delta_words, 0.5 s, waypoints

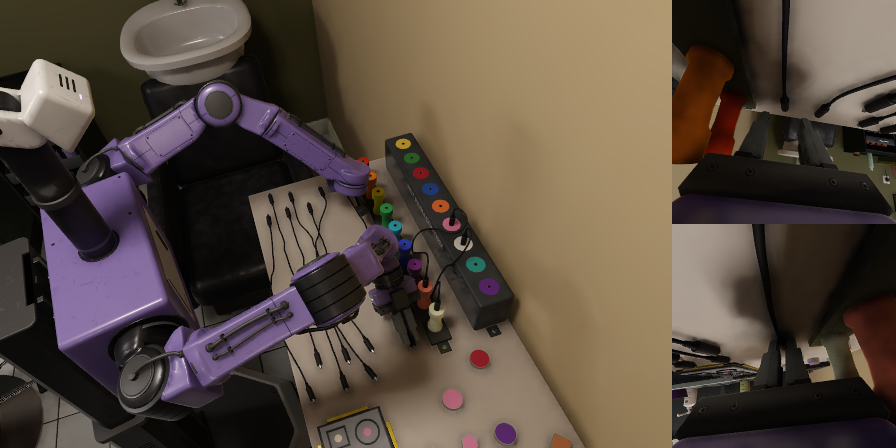R 60 987 490, 28 70 -65, 92 0 39, 11. L -87 963 954, -20 70 68, -96 0 -29, 41. Base. Camera 1006, -8 77 64, 99 10 0

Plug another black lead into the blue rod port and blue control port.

R right 1 down 1 tipaway 0 close 10 L left 3 down 8 near 2 ccw 2 B500500500
